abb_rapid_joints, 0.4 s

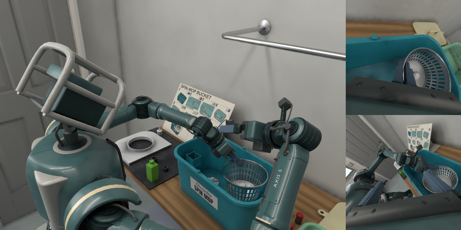R joints 83 52 -39 85 -50 91 -13, 461 -202 416, 3 89 -46, 89 -23 -39, 110. L joints 93 13 -90 84 -116 55 62, 592 -81 189, 57 -42 -71, -38 -90 22, 5. Torso joints 360. Base. Camera -22 -684 810, 43 79 -45, 87 -48 -2
T_ROB_R: MoveAbsJ [82.6,52.0,-39.0,84.9,-49.6,91.0,-13.2], vmax, fine, tool0;
T_ROB_R: g_MoveTo 110.0;
T_ROB_L: MoveAbsJ [93.3,13.4,-90.5,84.1,-116.1,55.1,62.4], vmax, fine, tool0;
T_ROB_L: g_MoveTo 5.0;
Set_torso [359.9];
Set_base [0.0,0.0,0.0];

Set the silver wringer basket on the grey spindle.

T_ROB_R: MoveAbsJ [82.2,52.4,-39.3,85.4,-49.4,90.6,-13.5], vmax, fine, tool0;
T_ROB_L: MoveAbsJ [90.8,13.8,-91.4,84.7,-119.1,53.5,63.8], vmax, fine, tool0;
T_ROB_L: g_MoveTo 0.0;
Set_torso [363.5];
